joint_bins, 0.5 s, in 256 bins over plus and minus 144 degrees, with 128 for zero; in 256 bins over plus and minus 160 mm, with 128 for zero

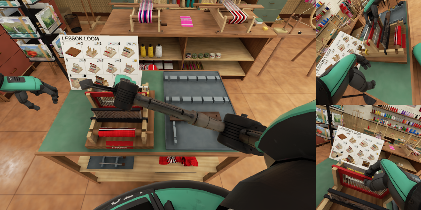R joints 32 22 -54 111 -7 -81 86, 501 -8 1008, 33 28 -90, 90 -39 21, 3, tips 16 37 124, 24 55 126, 6 55 126, -10 43 56, -22 41 51. L joints 50 44 -38 73 87 -79 -59, 542 256 1007, 0 0 -100, -32 95 0, 44, tips 15 -17 124, 24 -76 125, 6 -77 125, -10 -40 66, -21 -39 60. Torso joints 376. Base. Head -20 51. Camera 80 -26 1428, 58 -22 -79, -35 -94 1

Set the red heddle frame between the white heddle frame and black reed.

128 128 128 128 128 128 128 21 126 113 133 130 138 131 128 136 131 128 128 128 128 128 128 128 128 128 128 128 128 128 119 128 128 128 128 128 128 128 128 128 128 128 128 128 128 128 128 128 128 128 128 128
